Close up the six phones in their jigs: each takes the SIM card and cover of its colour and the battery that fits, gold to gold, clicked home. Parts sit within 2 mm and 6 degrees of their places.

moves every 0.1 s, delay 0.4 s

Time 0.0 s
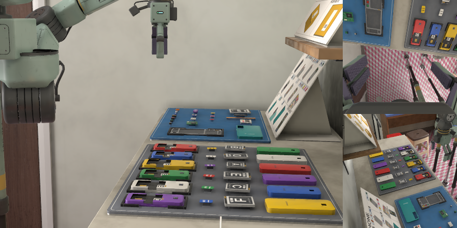C512 R495531613500600500504500400120e415512613

hold
B499503500
B495510500
B490519500
B486527500
B484532500
B483534500
B484533500
B486529499
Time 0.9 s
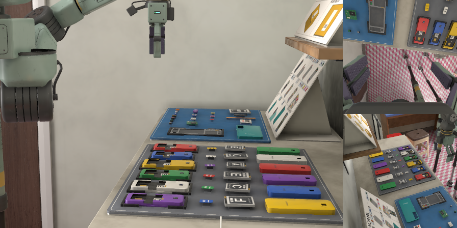C512 R491531620500600500504500400120e411512620

B489522499
B493513500
hold
hold
hold
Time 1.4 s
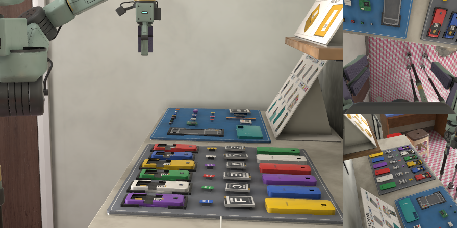C512 R482531636500600500504500400120e402512636

hold
hold
hold
R505504496500500501460
R510509490500500502460
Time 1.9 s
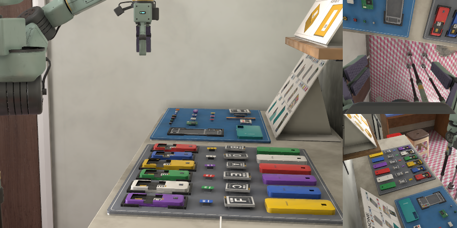C512 R482531637500600500504500400120e402512637

R520518481500500503460
R528525473500501504460
R531529470500501505460e534499500
R531529470500500505460
R531529470500500505460
R531531469499501505460
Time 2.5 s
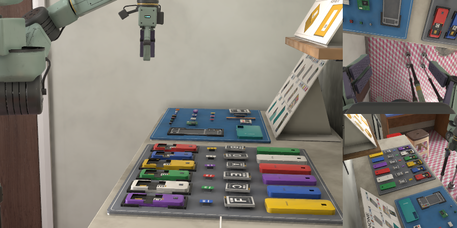C512 R488537631496600500504500400105e410513638

R532532469499501505460
R532533470500500505461e542509493
R531533470500500505500e542508490
R531533470500501504500e542511488
R531532471500501504500e542514486
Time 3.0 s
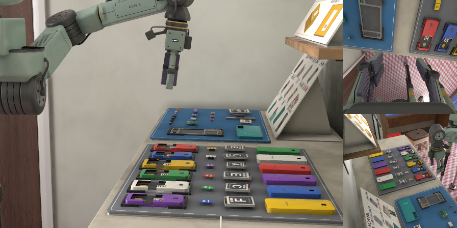C512 R505554614486599499503500400059e432516637

R530532471500500504500e542516484
R528530473500500504500e538515483
R524527476500501504500e532514483
R517519484
R510512490500500501500
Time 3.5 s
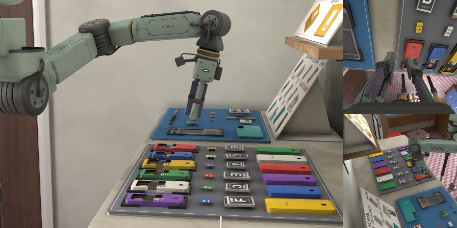C512 R523572598476597500502500400025e456522629

R504505496
R501503499
hold
hold
hold
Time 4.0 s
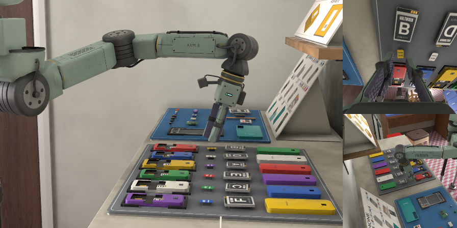C512 R532583589470595500501500400025e467527623

R500504501500499500500
R501509501500498500496
R501510501
R500507500
R500505500
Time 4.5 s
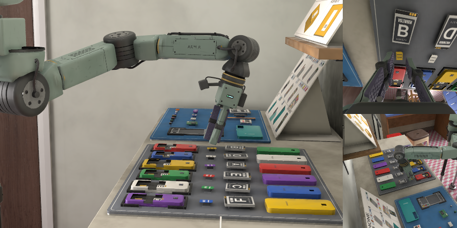C512 R532584589470596500502500400025e467528623

R500504500
hold
hold
R500500500500500500491
hold
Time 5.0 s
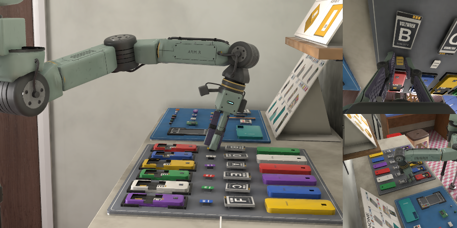C512 R533588589470596499503500400021e467530624

hold
hold
hold
hold
R500495500500500500497
R499489499
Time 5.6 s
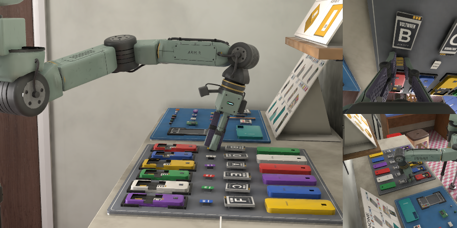C512 R533588589470596499503500400015e467530624

R495486496500501499500
R489488491500501497500e491489504
R479492481500502495500e484489509
R471496472500503494500e480492512
R467499469499503493500e479494512
R466501469499503493500e481494510
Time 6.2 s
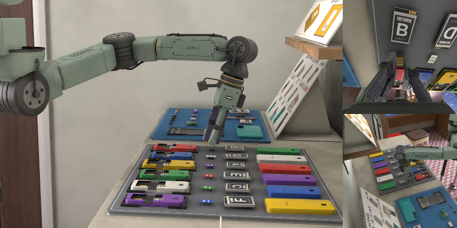C512 R530583587472596500502500400014e465527625

R465501468499503493500
R466501468499503493500
R466502468499503494500
R467502469499502494500e492494502
R469501471499502494500e493493501
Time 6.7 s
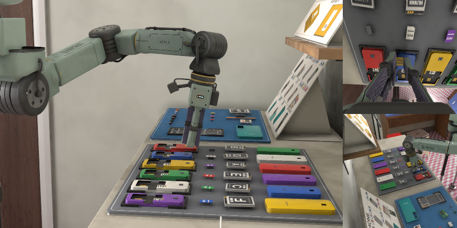C512 R513582570486599501496501400014e454523630

R474501476499502495500e496495500
R482501482499502497500e499497500
R490502489499501498500
R495504495
R499504499
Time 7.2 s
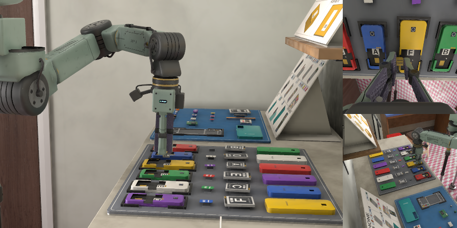C512 R496583555498600501491501400014e450520631

R500503500
R500502500
hold
R500501500
hold
